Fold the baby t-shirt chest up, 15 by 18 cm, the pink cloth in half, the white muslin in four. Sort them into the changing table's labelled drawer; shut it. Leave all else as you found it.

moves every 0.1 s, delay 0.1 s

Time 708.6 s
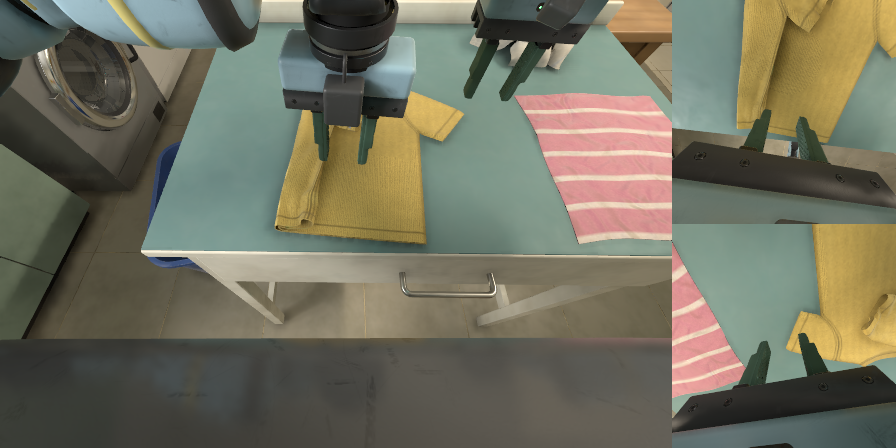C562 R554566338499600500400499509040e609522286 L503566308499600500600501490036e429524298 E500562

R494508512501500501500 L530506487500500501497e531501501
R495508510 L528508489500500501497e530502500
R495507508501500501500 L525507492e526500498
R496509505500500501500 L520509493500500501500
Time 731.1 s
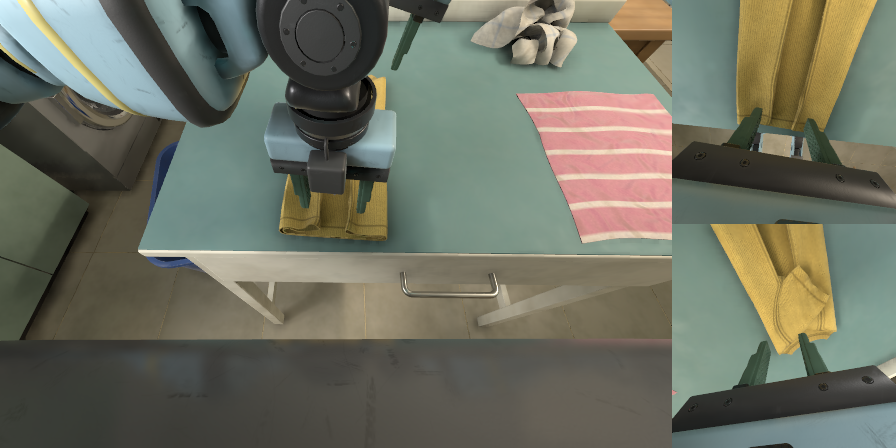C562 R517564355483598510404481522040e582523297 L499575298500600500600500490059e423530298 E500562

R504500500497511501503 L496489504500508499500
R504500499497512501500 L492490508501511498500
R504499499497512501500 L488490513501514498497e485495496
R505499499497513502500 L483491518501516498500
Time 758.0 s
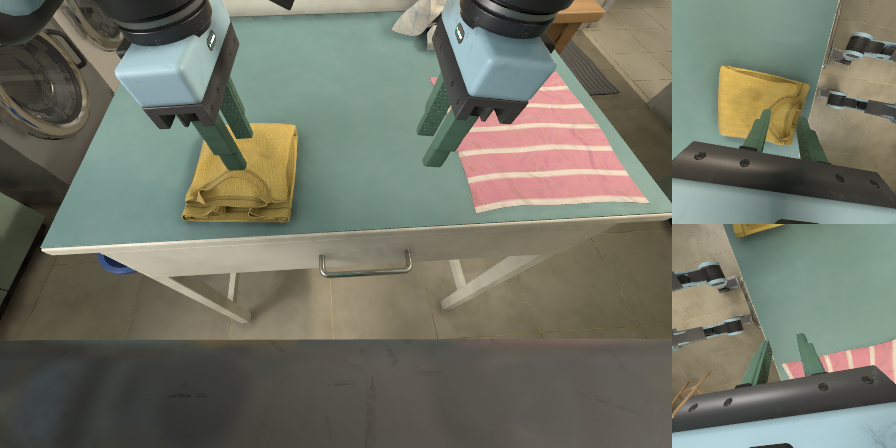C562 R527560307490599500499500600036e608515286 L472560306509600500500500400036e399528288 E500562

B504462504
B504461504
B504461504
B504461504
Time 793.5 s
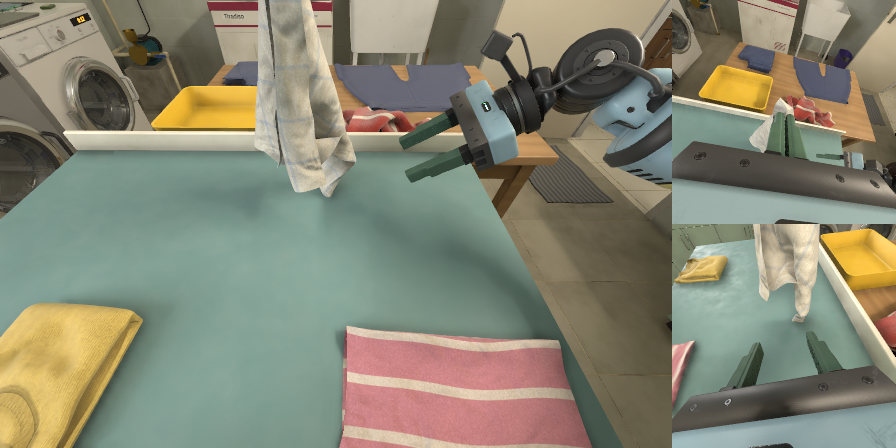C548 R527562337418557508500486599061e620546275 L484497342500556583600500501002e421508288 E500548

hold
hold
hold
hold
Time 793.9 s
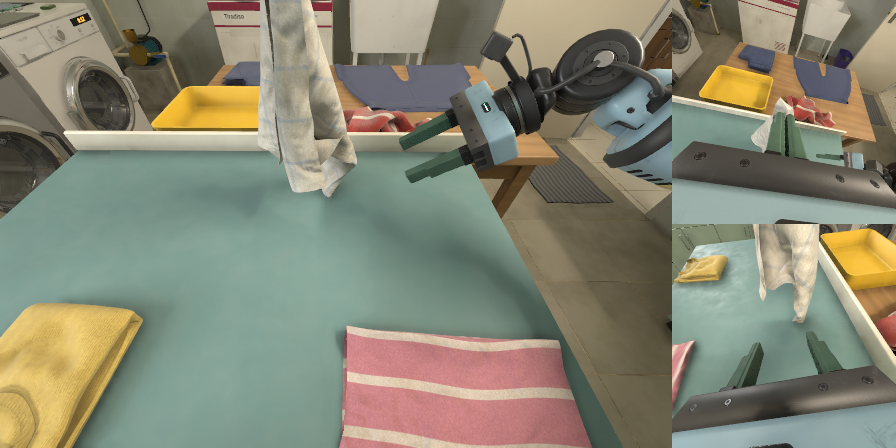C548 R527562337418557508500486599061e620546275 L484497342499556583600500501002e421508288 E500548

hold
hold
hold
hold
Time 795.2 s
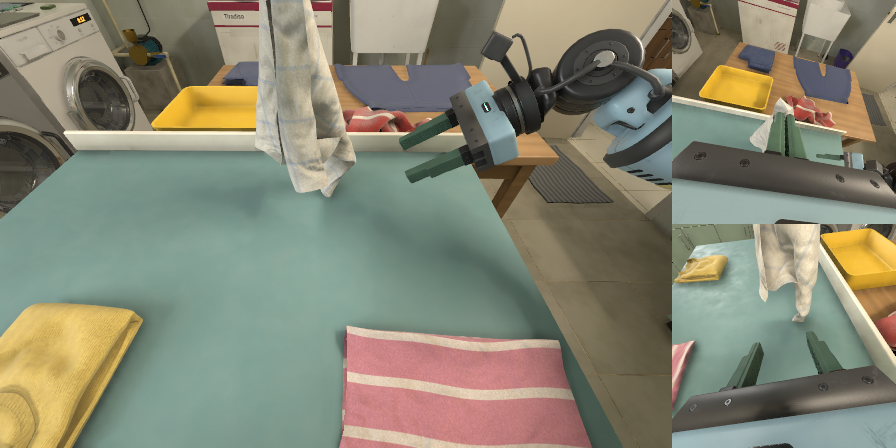C548 R527562337418557508500486599061e620546275 L484497342499556583600500501002e421508288 E500548

R484499494497499507500
R483499495497500508497
R481499494497500509500
R480499494496499509497
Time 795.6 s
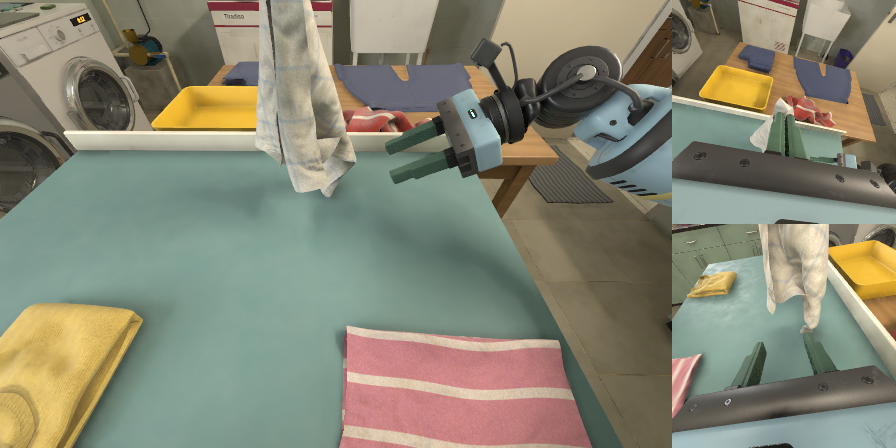C548 R519562334411546504500491600053e618551276 L484497342499556583600500501002e421508288 E500548

R478498494496499510500
R477498494496499510496e493511504
R477499494496499510500
R477500496496500510500
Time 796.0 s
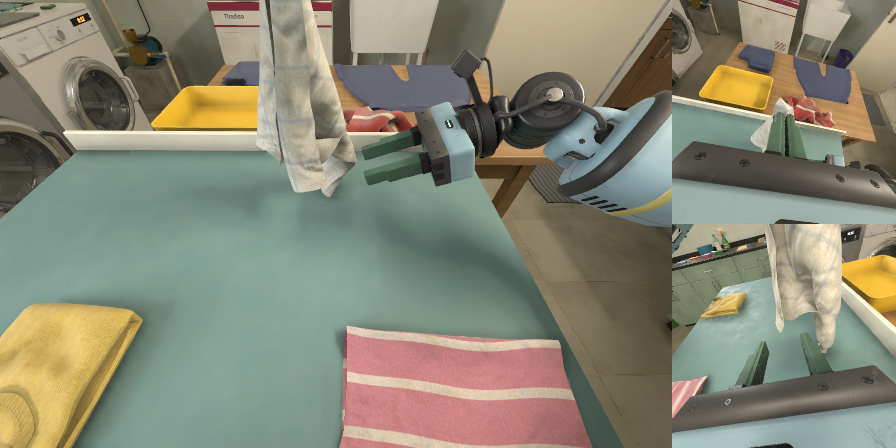C548 R510561332406535501500497600046e616554278 L484497342499556583600500501002e421508288 E500548

R477501497497500506500
R478502497
R479503498
R479504499
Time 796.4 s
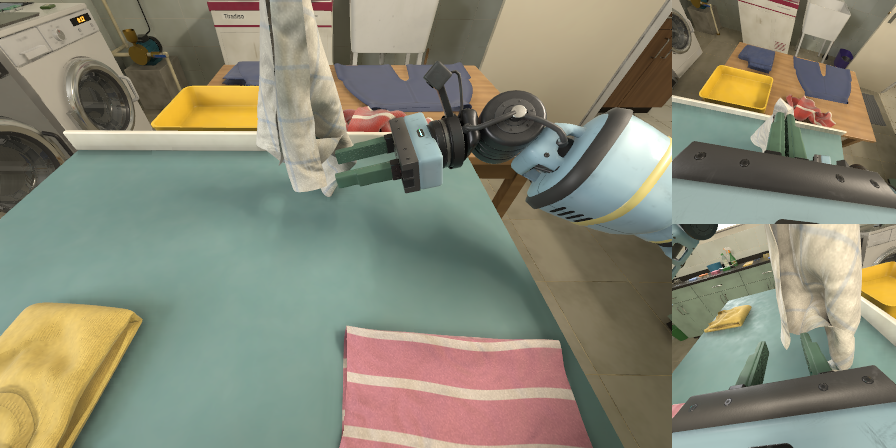C548 R500561330404528499499500600046e611558281 L484497342499556583600500501002e421508288 E500548

R482505501
R483505500
R485503500
R488503501
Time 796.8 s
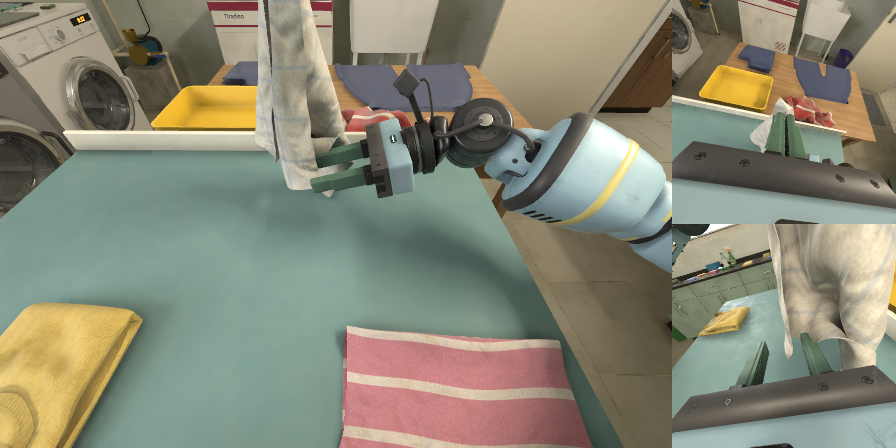C548 R491563330404528500500500600046e604559285 L484497342499556583600500501002e421508288 E500548

R493502501
hold
hold
hold
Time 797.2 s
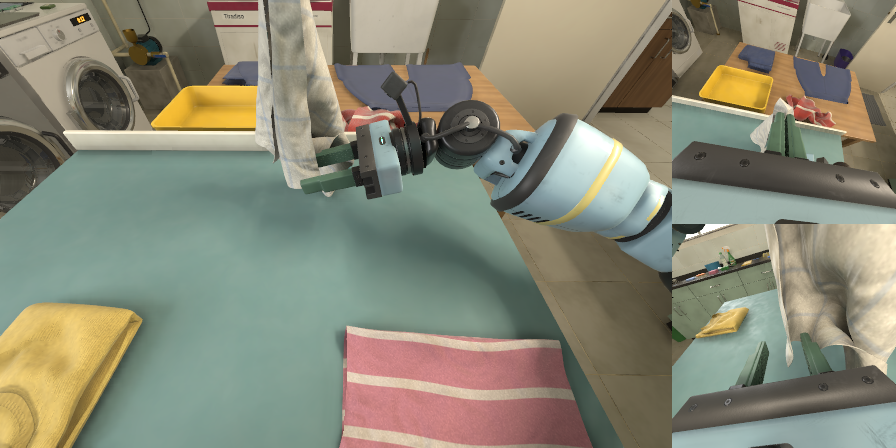C548 R489564331404528500500500600046e603559285 L484497342499556583600500501002e421508288 E500548

hold
hold
hold
hold
R500500501500500500484
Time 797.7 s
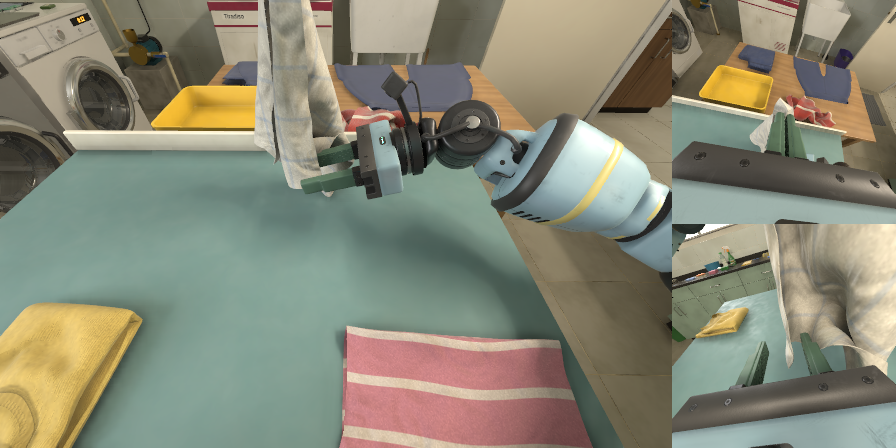C548 R489564331404528500500500600046e603559285 L484497342499556583600500501002e421508288 E500548

R499500503500500500468
R499500504
R500500503
hold
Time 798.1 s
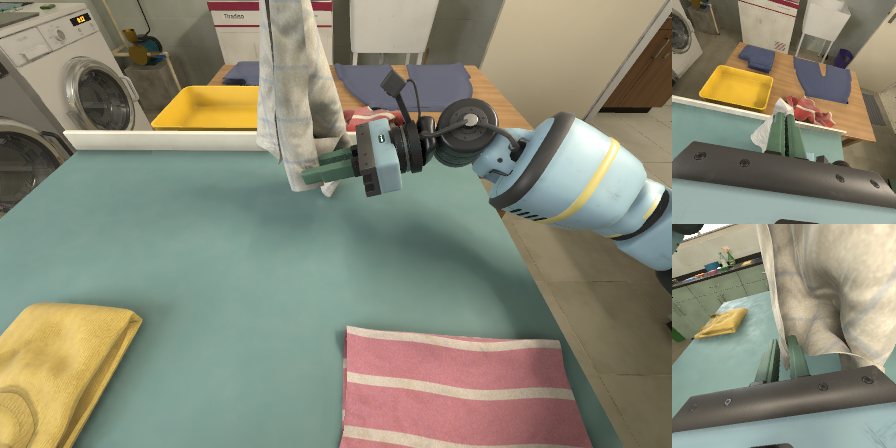C548 R489564332404528500500500600014e602559286 L484497342499556583600500501002e421508288 E500548

hold
R499500500500500500493
R499500500500500500493
R500500500500500500495
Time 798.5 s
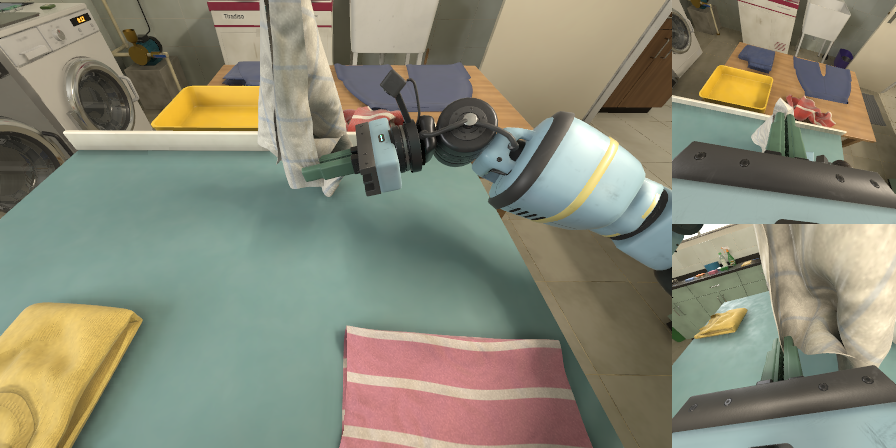C548 R489564332404528500500500600003e602559286 L484497342499556583600500501002e421508288 E500548

hold
hold
hold
hold
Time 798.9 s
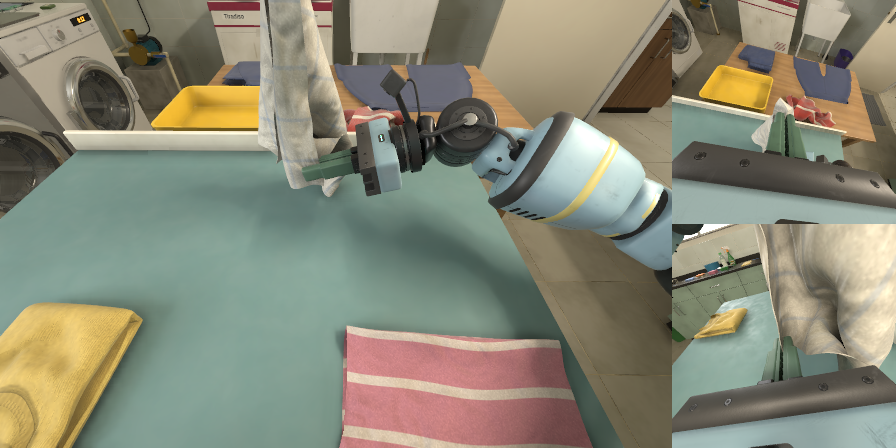C548 R489564332404528500500500600002e602559286 L484497342499556583600500501002e421508288 E500548

hold
hold
hold
hold
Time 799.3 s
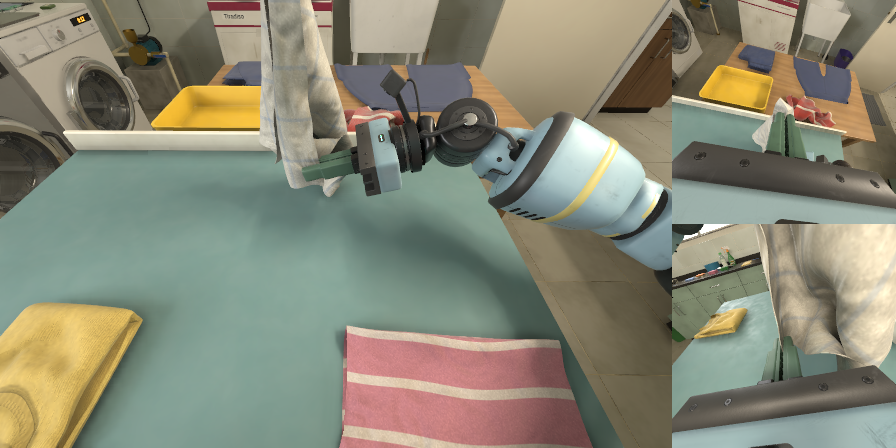C548 R489564332404528500500500600002e602559286 L484497342499556583600500501002e421508288 E500548

hold
R505499500501500499500 L499500499499499497500
R511498501502500497500 L498501499498498495500
R513497501503500495500 L497501499498498494500
R514497500504500495500e510485497 L497501499497498493500
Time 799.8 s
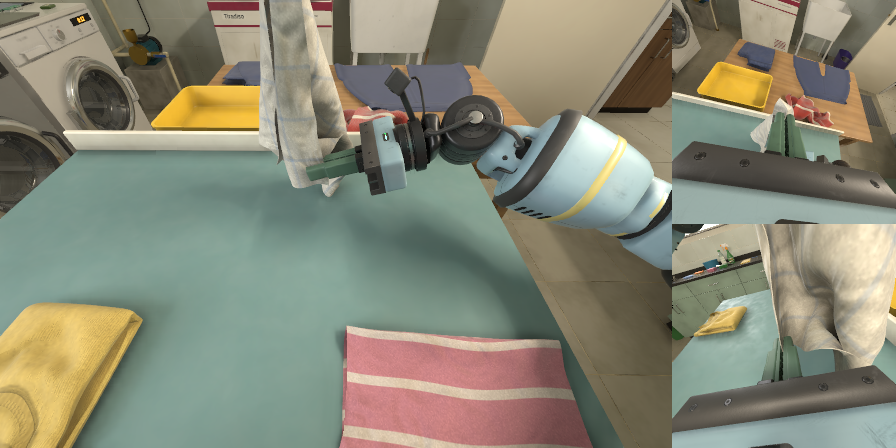C548 R492563332404530500500499600002e603558285 L484497341500557582600496502002e421508288 E500548

R514496500504500495500e511485496 L497501498497497492500
R516495501504500494500 L497501498497497492500
R516494500504500494500 L497502499497497492500e494499498
R517493500504501494500 L496502499497497491500e491496496
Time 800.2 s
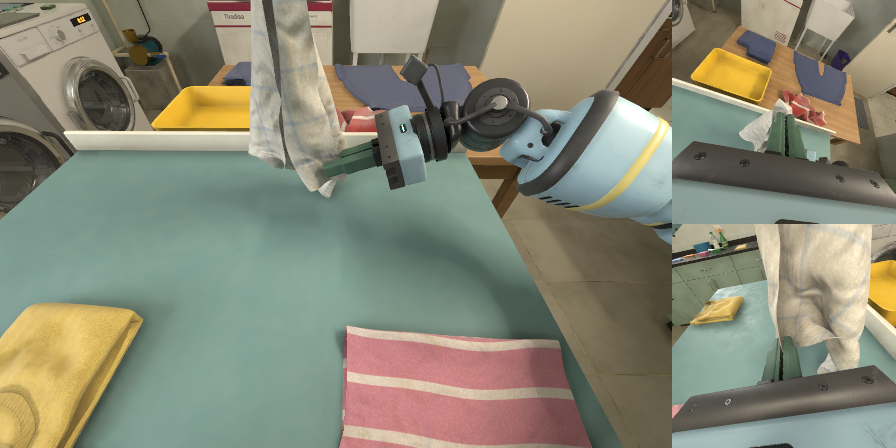C548 R499562333408538502499492600002e609551283 L483498341504561579598484507002e419510288 E500548

R517492500504501493500 L496502498497497490500e491498497
R517491501505501493500 L497501497496497490500e495503500
R517491501505501493500 L496502498496496490500
R519490501505501493500 L496503499496496489500
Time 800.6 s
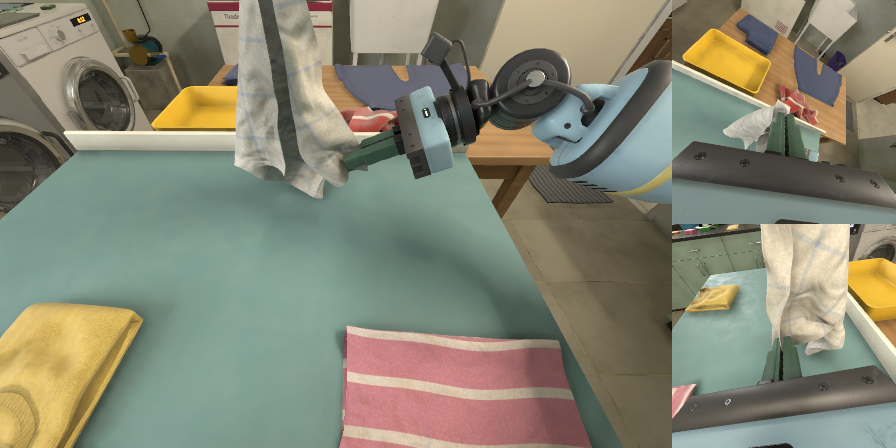C548 R505558333411546506500486599002e612546281 L481498340509563577595472512002e416510288 E500548

R519489501505501493500 L496502498496496489500
R518488501505501492500 L496502498496496489500e492501498
R518488500506502492500 L496502498496496489500e487498495
R518486500506502492500 L495502498496496488500e488500496
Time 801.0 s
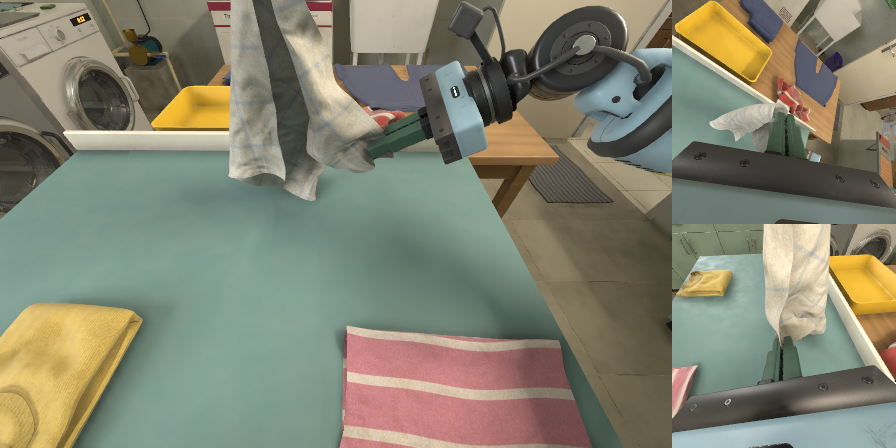C548 R514553333418556512499478597002e617538278 L479500339515566573587456522002e412512287 E500548

R518485501506502492500 L495502497495496488500
R517484501506502492500 L495503498495495488500
R516483501505503492500 L496502498495495488500
R514482500505503492500 L495502498494495489500
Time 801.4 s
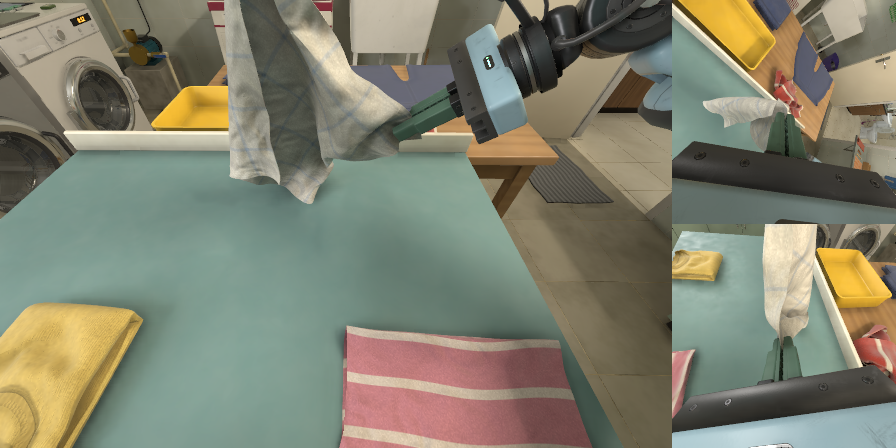C548 R522547333425563519500470595002e619533275 L477500338522567570577444530002e409514287 E500548

R513481500506503492500 L494502498494495489500
R513480501506503492500 L495503498494495489500
R512480501506503492500 L496503498493495489500
R510479501506503492500 L495503498493495489500
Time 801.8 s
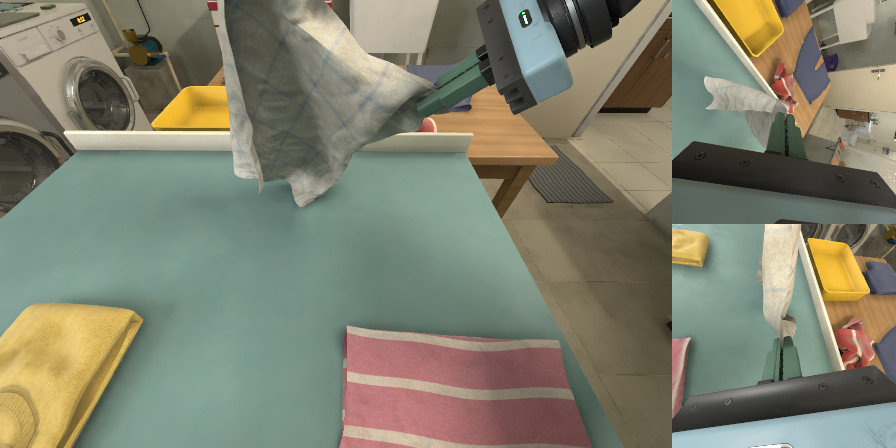C548 R528539334434570528500462593002e620526273 L475502337528569566565435540002e407517287 E500548

R508478501506503492500 L495503498493495490500
R507479501505504493500 L495502498494495490500
R506479500505504494500e496480496 L495503498494495490500
R505479501505503494500e495482497 L496503498494496491500
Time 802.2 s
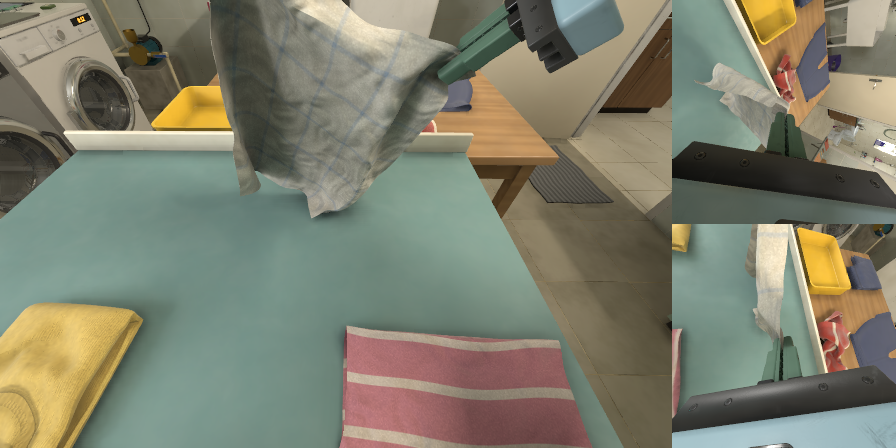C548 R532530334444574537500455589002e619519272 L473503336535571562550431552002e405520287 E500548

R503479501505503493500e494484498 L496502498494496491500
R502480500505504494500 L495503498494495491500
R502480500505504494500e492489502 L495502498495496491500
R501481500505503494500e491494505 L496502498495496492500
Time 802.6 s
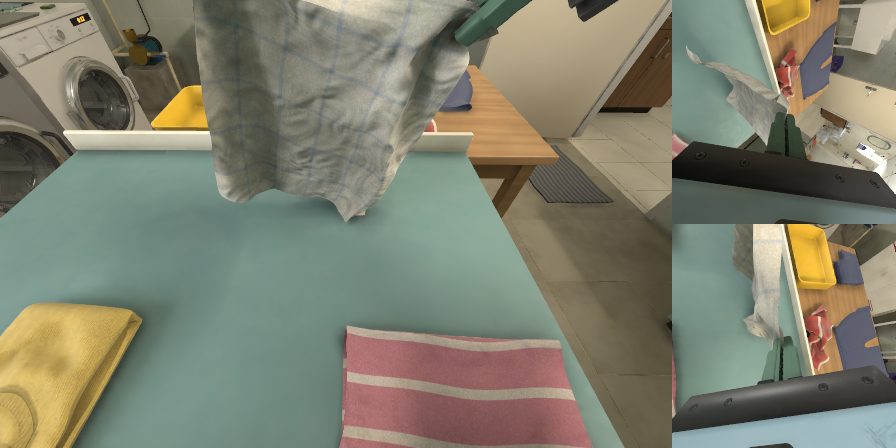C548 R533520334453576546500448586002e617511271 L471504335540571558536429561002e402523287 E500548

R500483501504503495500e491493504 L497502499495496493500
R499484501504503496500e490492504 L497503499496497493500
R499483501504503496500e490494505 L497502499496497493500
R498485500504503496500e490494505 L497501499496497493500
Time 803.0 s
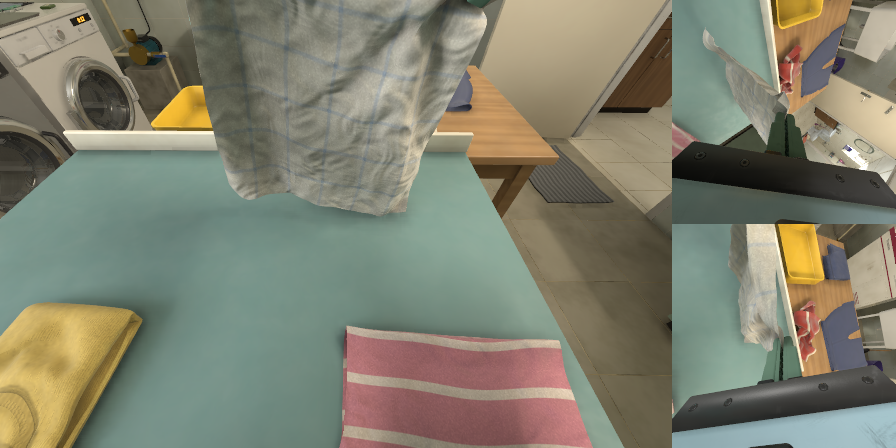C548 R534512334461576553500443582002e613508273 L469505335546570555525430567002e400527286 E500548

R498487500503503496500e490493504 L497501499496497494500
R498488500503502497500e491495504 L497502499497497495500
R499492500502501498500
L500500500499500499500
